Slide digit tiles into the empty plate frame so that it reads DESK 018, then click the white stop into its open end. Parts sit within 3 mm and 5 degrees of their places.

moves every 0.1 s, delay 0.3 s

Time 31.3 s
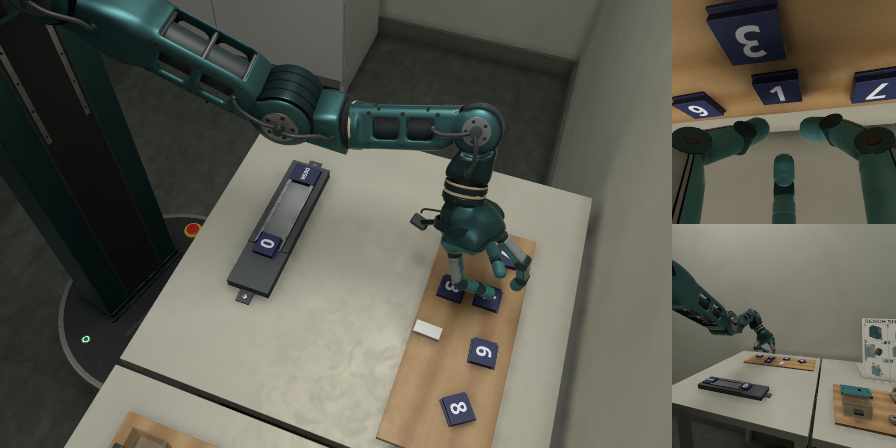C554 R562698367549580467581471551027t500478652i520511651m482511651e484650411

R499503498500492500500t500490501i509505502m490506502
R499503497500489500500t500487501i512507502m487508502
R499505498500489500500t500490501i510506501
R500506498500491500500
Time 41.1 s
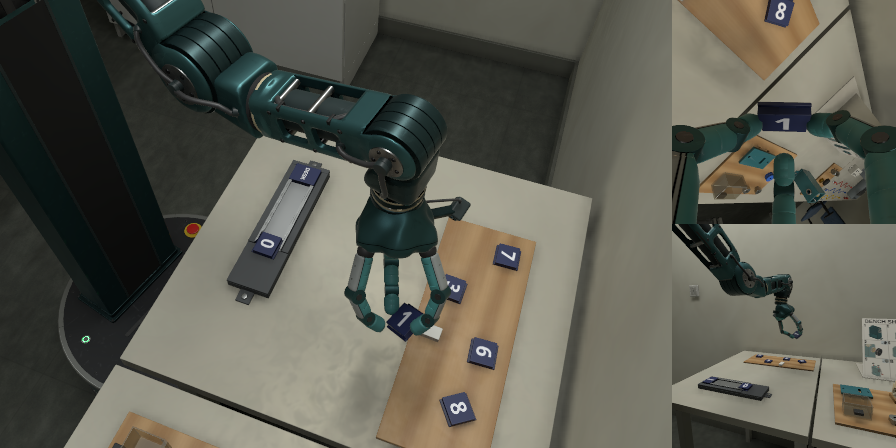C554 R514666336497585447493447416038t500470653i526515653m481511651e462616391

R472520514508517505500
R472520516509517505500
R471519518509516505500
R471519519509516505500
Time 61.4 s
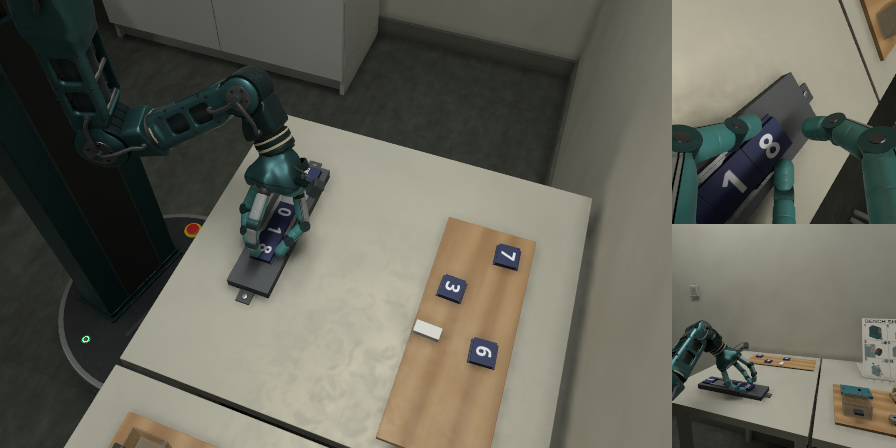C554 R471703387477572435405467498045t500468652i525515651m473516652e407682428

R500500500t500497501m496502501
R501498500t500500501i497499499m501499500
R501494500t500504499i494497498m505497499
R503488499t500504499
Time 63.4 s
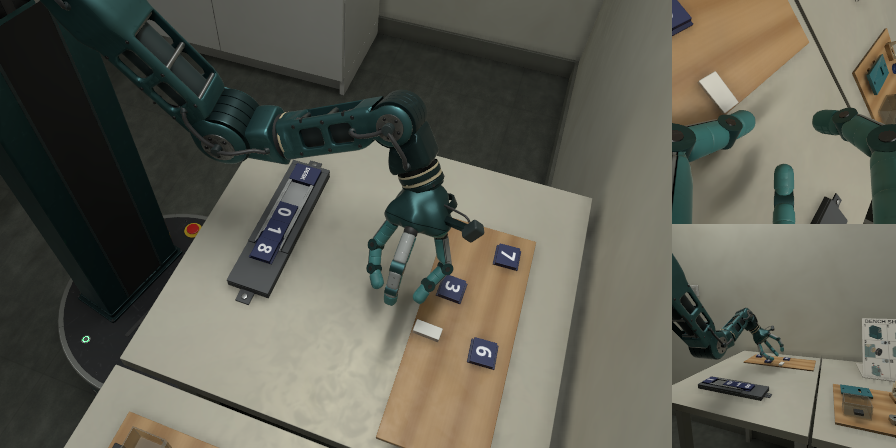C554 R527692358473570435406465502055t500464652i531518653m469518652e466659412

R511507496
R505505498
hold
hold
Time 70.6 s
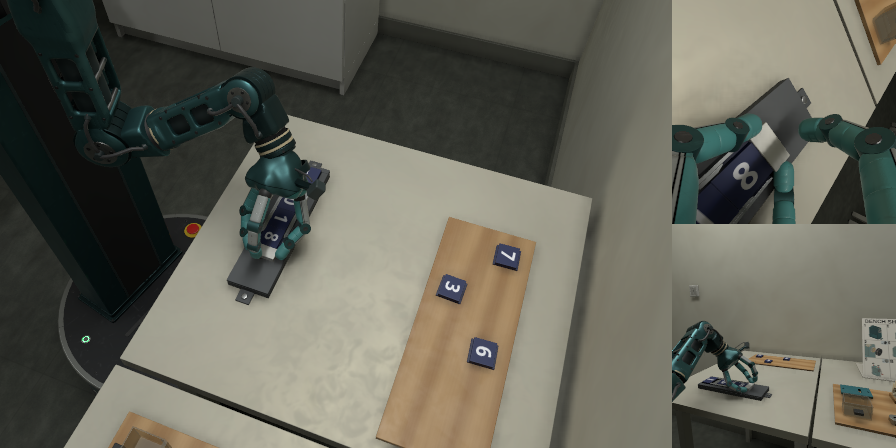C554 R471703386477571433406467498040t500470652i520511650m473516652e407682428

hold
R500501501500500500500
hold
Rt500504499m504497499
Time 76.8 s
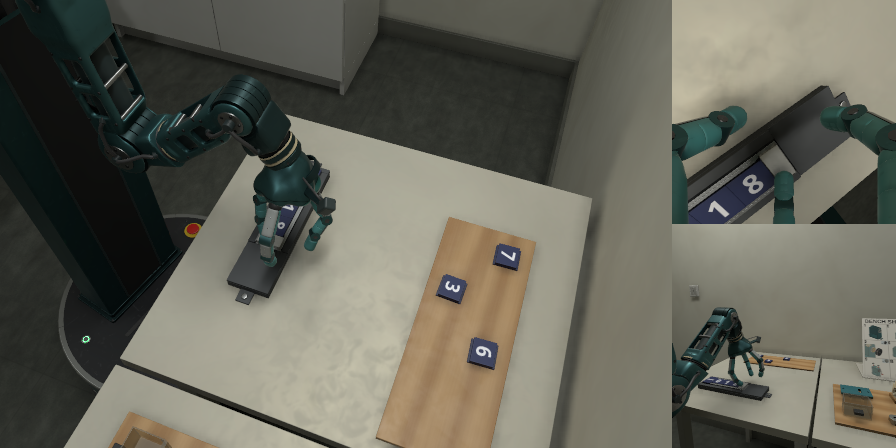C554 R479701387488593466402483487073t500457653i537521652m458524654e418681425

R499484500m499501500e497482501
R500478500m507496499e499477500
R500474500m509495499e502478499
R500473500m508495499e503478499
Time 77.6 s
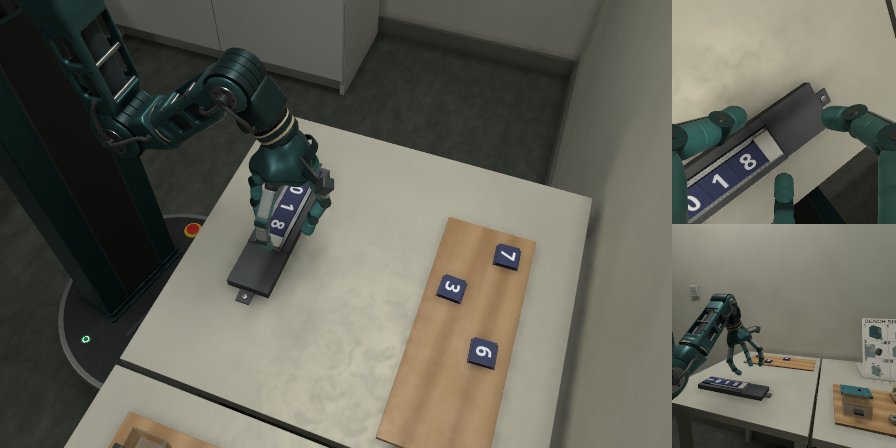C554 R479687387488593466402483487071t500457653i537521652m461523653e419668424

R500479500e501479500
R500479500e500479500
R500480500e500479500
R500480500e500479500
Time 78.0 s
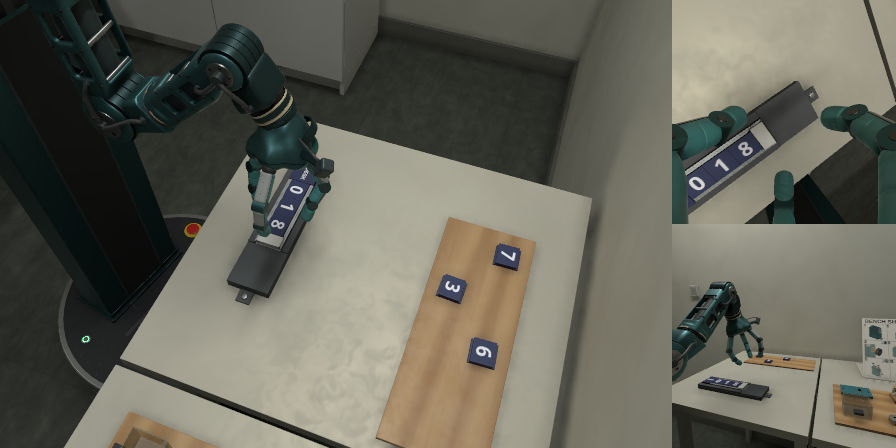C554 R479679387488593466402483487071t500457653i537521652m462522653e419659424

R500480500e500479500
R500483500e498479501
R500490500e496483502
hold
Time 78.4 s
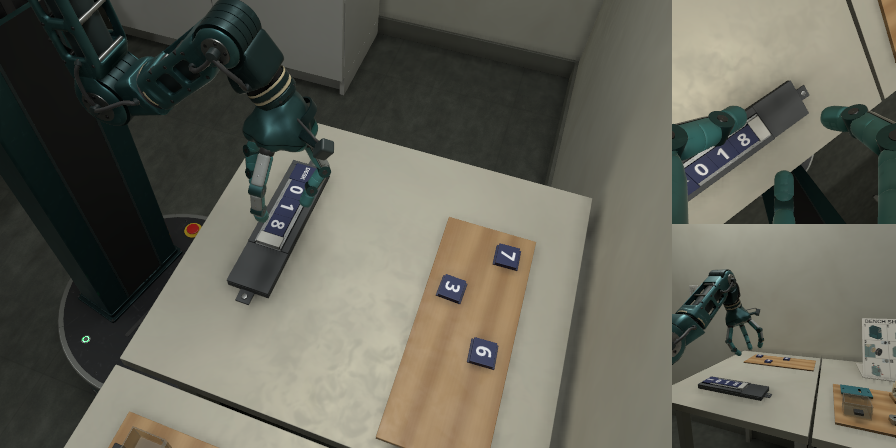C554 R479670387488593466402483487071t500457653i537521652m462522653e419651424

hold
hold
hold
hold
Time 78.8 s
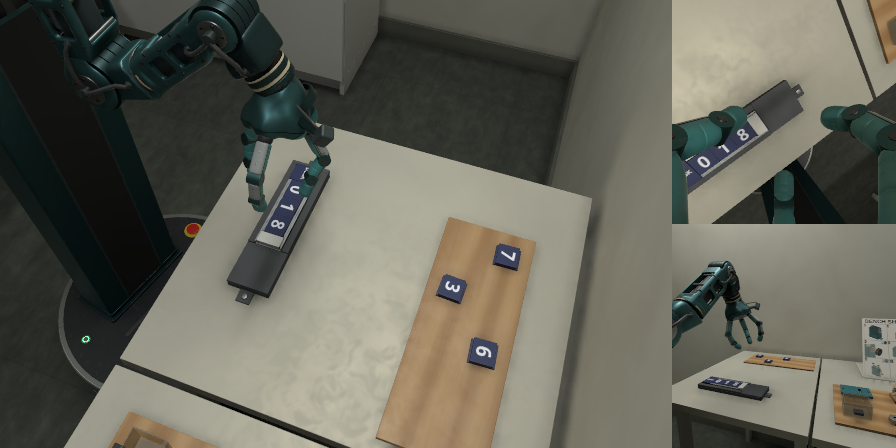C554 R479666387488593466402483487071t500457653i537521652m462522653e418646425

hold
hold
hold
hold
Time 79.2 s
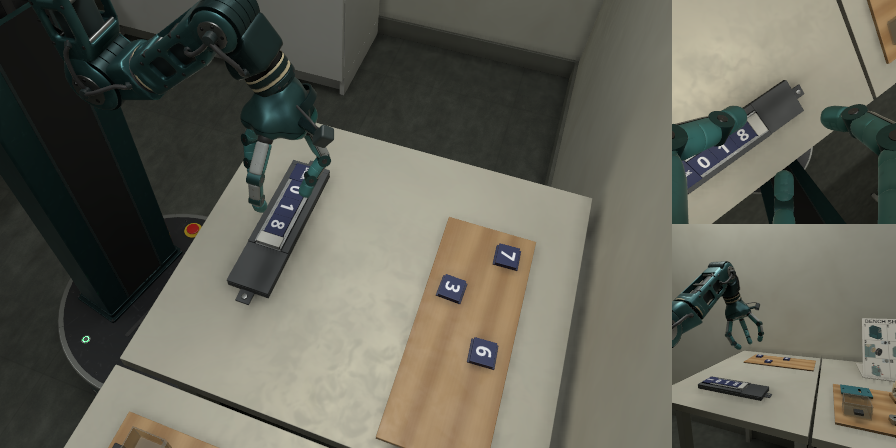C554 R479666387488593466402483487071t500457653i537521652m462522653e418646425

hold
hold
hold
hold
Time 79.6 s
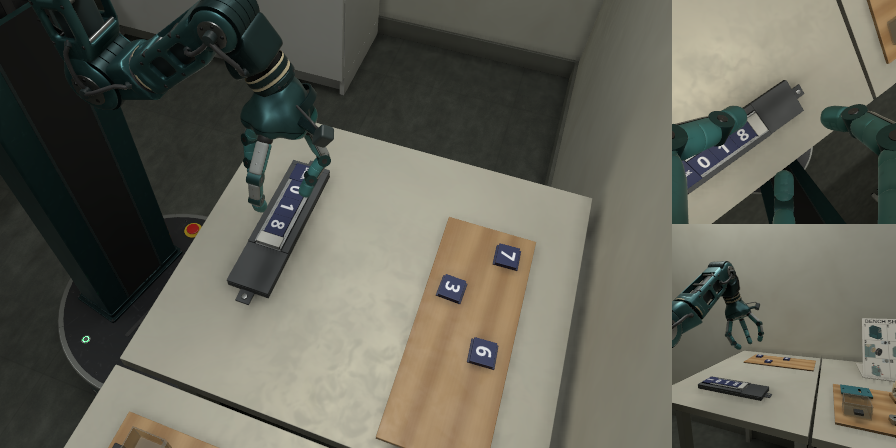C554 R479666387488593466402483487071t500457653i537521652m462522653e418646425

hold
hold
hold
hold
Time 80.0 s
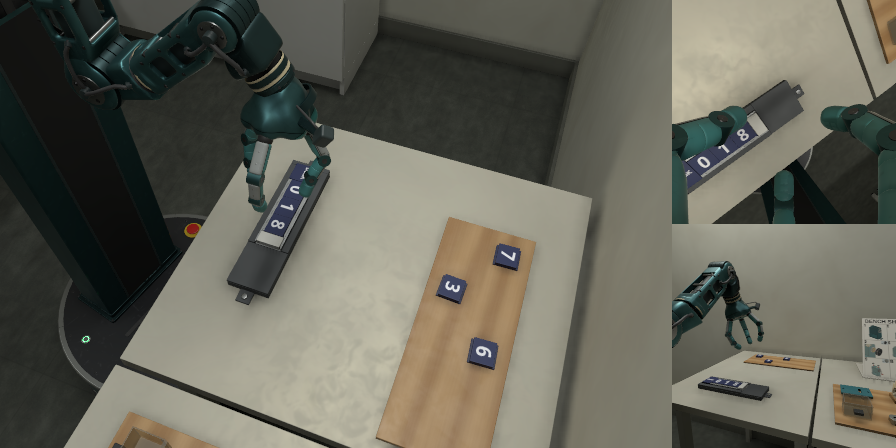C554 R479666387488593466402483487071t500457653i537521652m462522653e418646425

done
